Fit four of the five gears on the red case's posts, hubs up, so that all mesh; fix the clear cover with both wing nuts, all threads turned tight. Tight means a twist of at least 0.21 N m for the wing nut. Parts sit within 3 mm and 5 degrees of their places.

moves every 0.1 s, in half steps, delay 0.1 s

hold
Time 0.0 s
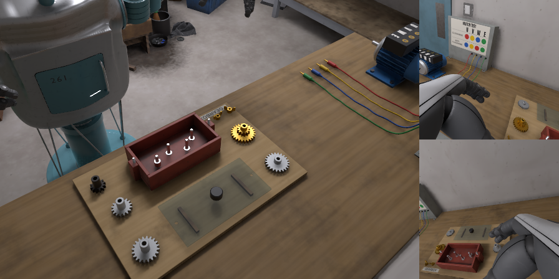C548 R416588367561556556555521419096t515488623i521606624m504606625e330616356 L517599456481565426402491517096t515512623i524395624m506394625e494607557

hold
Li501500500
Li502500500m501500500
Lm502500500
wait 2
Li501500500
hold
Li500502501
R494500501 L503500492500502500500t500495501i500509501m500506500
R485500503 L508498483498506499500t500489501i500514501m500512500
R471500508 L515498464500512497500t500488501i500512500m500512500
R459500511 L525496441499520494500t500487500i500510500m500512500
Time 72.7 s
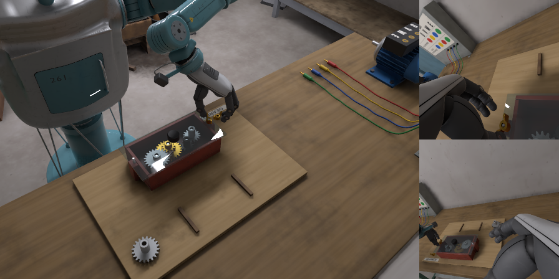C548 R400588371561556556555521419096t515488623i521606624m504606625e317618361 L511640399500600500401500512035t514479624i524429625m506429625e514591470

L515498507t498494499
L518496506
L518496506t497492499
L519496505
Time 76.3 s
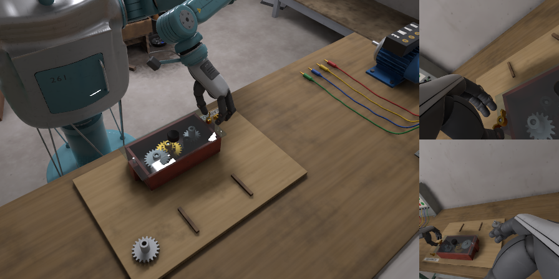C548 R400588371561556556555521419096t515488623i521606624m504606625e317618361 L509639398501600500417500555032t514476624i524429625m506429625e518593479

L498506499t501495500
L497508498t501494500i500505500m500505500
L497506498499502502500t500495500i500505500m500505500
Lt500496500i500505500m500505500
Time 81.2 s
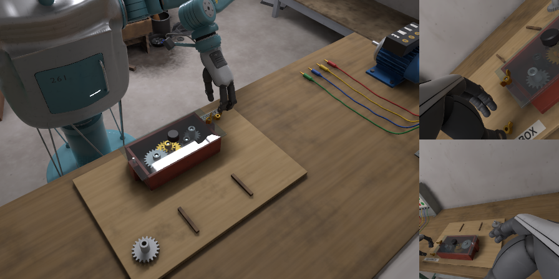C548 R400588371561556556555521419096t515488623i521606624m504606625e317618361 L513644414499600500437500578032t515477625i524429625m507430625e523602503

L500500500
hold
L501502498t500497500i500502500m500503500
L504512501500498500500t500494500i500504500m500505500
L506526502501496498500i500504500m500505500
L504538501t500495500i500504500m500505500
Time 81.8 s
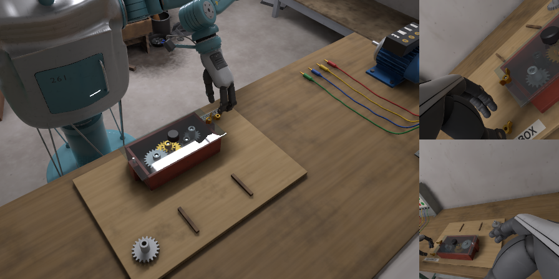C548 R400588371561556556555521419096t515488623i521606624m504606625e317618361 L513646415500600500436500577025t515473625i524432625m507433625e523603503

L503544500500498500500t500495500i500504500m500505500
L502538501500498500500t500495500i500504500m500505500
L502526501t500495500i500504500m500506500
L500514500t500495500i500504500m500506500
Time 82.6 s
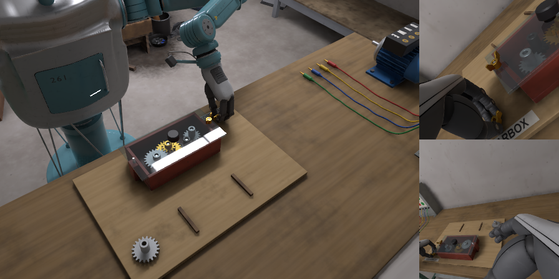C548 R400588371561556556555521419096t515488623i521606624m504606625e317618361 L514655415500600500435500576008t515465625i524442626m507443626e524606502

Lt501490498i499500499m499505499
Lt501489498i499501499m499506499
Lt501490497i500504499
L500500500i499505498m500505498
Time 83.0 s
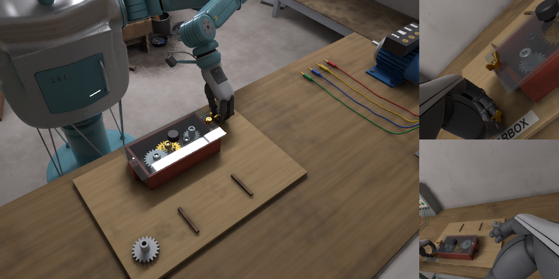C548 R400588371561556556555521419096t515488623i521606624m504606625e317618361 L514655415500600500435500576006t515463625i524440626m506445626e524606502

Lt500491497
L500498500
L500488500500498500500
L500474500500496500500
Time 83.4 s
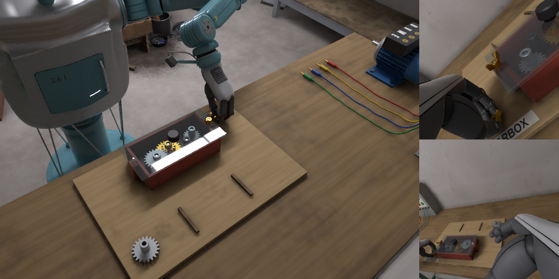C548 R400588371561556556555521419096t515488623i521606624m504606625e317618361 L514655415500600500435500576005t516463625i524441625m506445626e524606502

L500450500500492500500
L498430499500486500500e491464488
L492414491500482500500t500490497e490450477
L483412482500476500500
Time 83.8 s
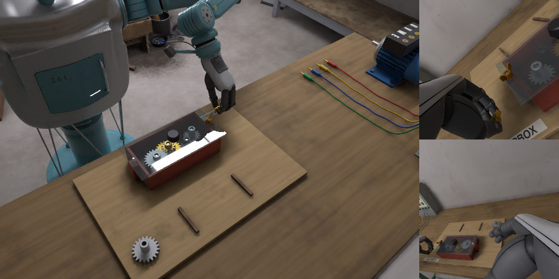C548 R400588371561556556555521419096t515488623i521606624m504606625e316618361 L513640414500600500428500569005t516463625i524441625m506445626e522599500

L462438461501470498500i499506499
L441470439500466497500
L429492428500464497500t500489496i499506498m500505497
L429498425498464499500e447462378
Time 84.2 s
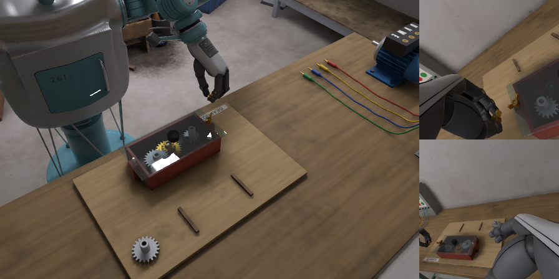C548 R400588371561556556555521419096t515488623i521606624m504606625e317618361 L504631405501600500415501553005t515463625i524441626m506445626e517589479

L429500425498464499500e436468383
L429500425498464499500e423468390
L426502425498464499500e407464398
L426500425498464499500e395468407
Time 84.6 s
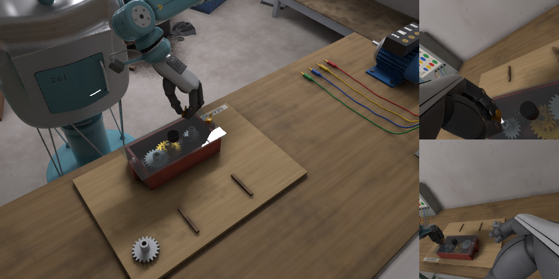C548 R400588371561556556555521419096t515488623i521606624m504606625e317618361 L489632388501600500404501527005t515463624i524441625m507445625e500581455

L427498424498464499500e392488411
L431500426498466499500e390510413
L436506433498470499500e404538421
L446508443498476499500e420552436
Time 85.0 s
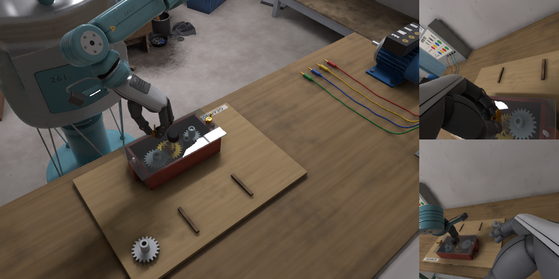C548 R400588371561556556555521419096t515488623i521606624m504606625e317618361 L474631372502600500400502501005t515463624i524441625m507445625e477583436

L464514462498486499500e446544456
L480514480e474526478
L492510491t499490497
hold
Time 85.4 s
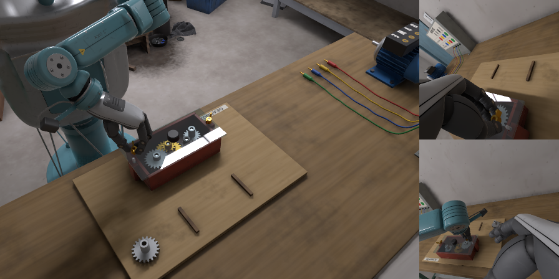C548 R400588371561556556555521419096t515488623i521606624m504606625e317618361 L467634365503600500400503492005t515463624i524441625m507445625e469590430

hold
hold
hold
L500504500
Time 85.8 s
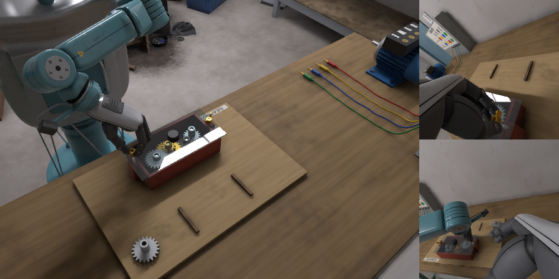C548 R400588371561556556555521419096t515488623i521606624m504606625e317618361 L467634365503600500400503492005t515463624i524441625m507445625e469590430

L499508502502500501500
L497508500
L497508500
L497508500
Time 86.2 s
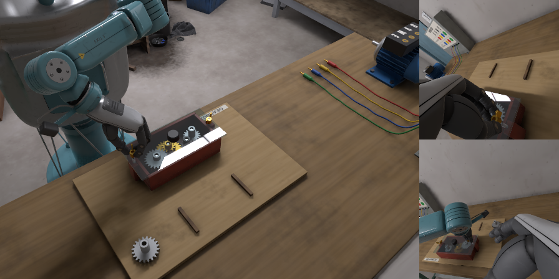C548 R400588371561556556555521419096t515488623i521606624m504606625e317618361 L466636365503600501400503492005t515463624i524441625m507445625e469591429

L500508500
L500508500
L500508500
L500508500500506500500
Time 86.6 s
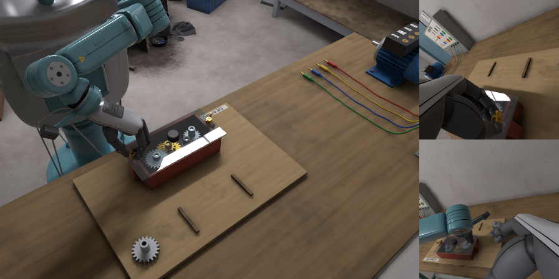C548 R400588371561556556555521419096t515488623i521606624m504606625e317618361 L466638365503600501400503492005t515463624i524441625m507445625e470592429

L500508500500512500500
L500506500500514500500
L500506500500514500500
L500508500500514500500
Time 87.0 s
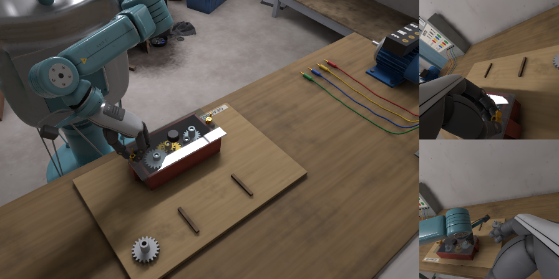C548 R400588371561556556555521419096t515488623i521606624m504606625e317618361 L466639365503600500400503501005t514463624i524441625m507445625e473592430

L500508500500514500500
L500508500500514500500e519508505
L500510500500512500500e519514502
L498510499502508501500t501489497i499506498m499504499e513512503
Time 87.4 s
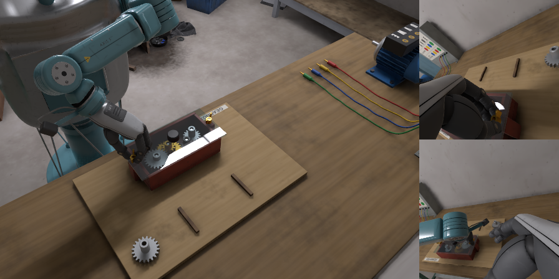C548 R400588371561556556555521419096t515488623i521606624m504606625e317618361 L466640365503600500401503511005t514463624i524441625m507445625e477593431

hold
L500500500500500500500
hold
hold
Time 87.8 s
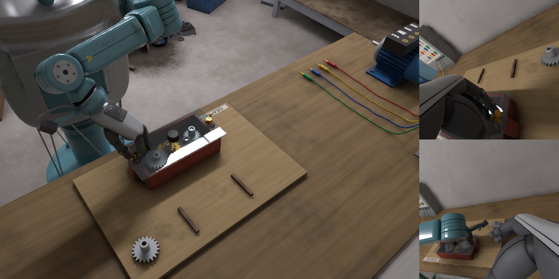C548 R400588371561556556555521419096t515488623i521606624m504606625e317618361 L466640365503600500401503513004t514463624i524441625m506445626e477593431

R500500500
Lt503489496
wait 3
Lt502492498i499505499m500503499
L500500500t501497500i500502500m500501500
Lt500501500i500499500m500499500
L500498500
L500494500t500501500i500498500m500498500
L501488498t500502500i500498500m500497500
L507488498500500503500t500506500i500494500m500492500
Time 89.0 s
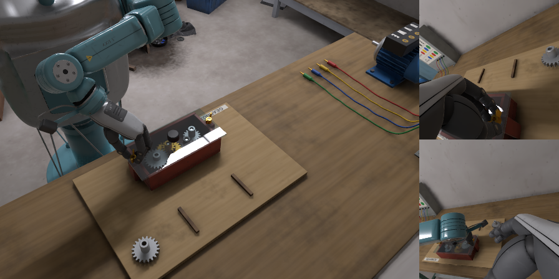C548 R400588371561556556555521419096t515488623i521606624m504606625e317618361 L466639365503600500401503513010t514465625i524439625m506443626e477592431

L514492498501500506500t501512499i500489500m500487500
L517498501t501511500i500490500m500488500
L516502502i499495500
L509502502
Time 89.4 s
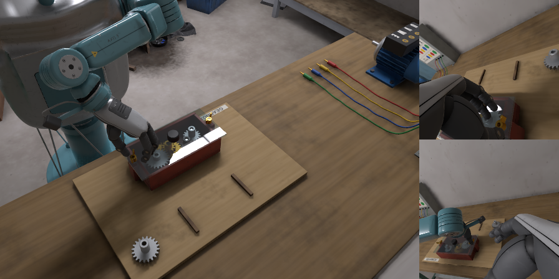C548 R400588371561556556555521419096t515488623i521606624m504606625e317618361 L469638365500600500401500513032t515476624i524428625m506430626e479592432

hold
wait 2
L502500501
L505500504499502502500
L508500506499504502500
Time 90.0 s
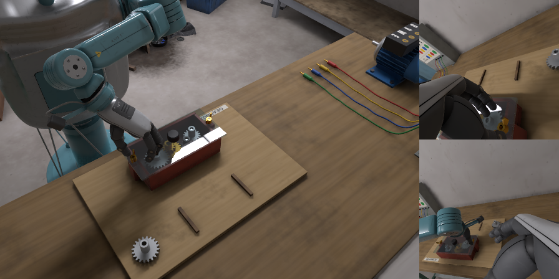C548 R400588371561556556555521419096t515488623i521606624m504606625e317618361 L470638366500600500401500513034t515478625i524428625m506429626e480592433

L510500507500506500500
L510498507500506500500
L511498506500506500500
L512500504500506500500t499498499
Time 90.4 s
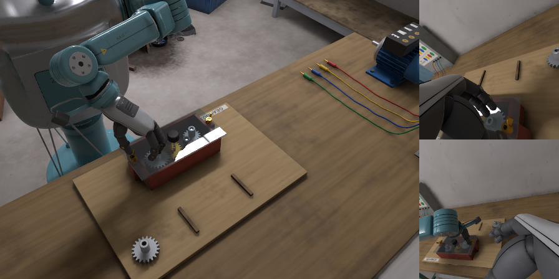C548 R400588371561556556555521419096t515488623i521606624m504606625e317618361 L471638367500600500402500517037t516480625i524428625m506429626e484592435

L512500501500504500500t499496499
L514500498500504500500
L515500497500506500500t499495499
L514500495500506500500t499494499
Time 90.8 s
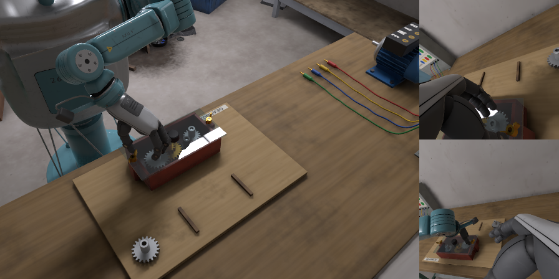C548 R400588371561556556555521419096t515488623i521606624m504606625e317618361 L474638367500600500402500521037t516481625i524428625m506429626e486592436

L514500495500506500500t499494499
L512500494500504500500t500494499
L509500492500504500500t501494499
L505500486500506500500
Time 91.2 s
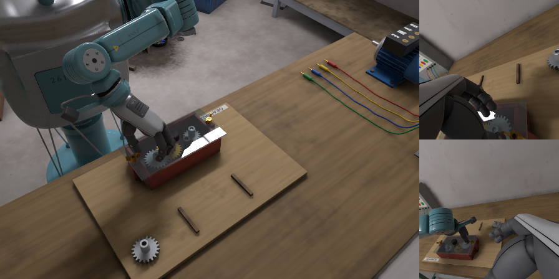C548 R400588371561556556555521419096t515488623i521606624m504606625e317618361 L476638366500600500403500525035t513478624i524428625m506429626e487592437

L504500485500506500500t502495500
L504500488500504500500
L503502490500504500500t502498500
L501502488500506500500t503501500
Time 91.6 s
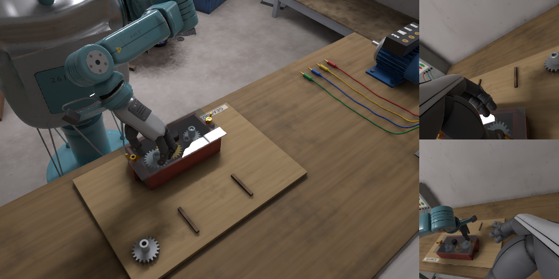C548 R400588371561556556555521419096t515488623i521606624m504606625e317618361 L477638364500600500404500529030t513473624i524428625m506429626e486593436

L497502488500506500500
L493502490500504500500t503504501
L490500490500504500500t503504501
L490500490500506500500t503506501
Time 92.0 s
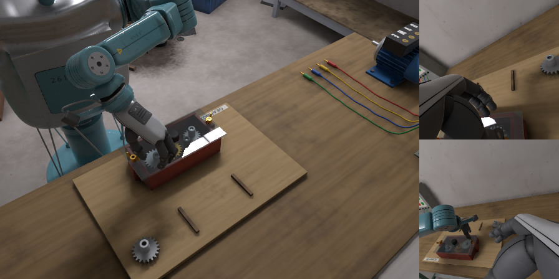C548 R400588371561556556555521419096t515488623i521606624m504606625e317618361 L477638362500600500405500532029t514473623i524428625m506429626e485593435

L490502490498506499500t503507501
L490502490498506499500t503507501
L488502493500504500500t502507501
L487502497502504501500t502506501e494494501
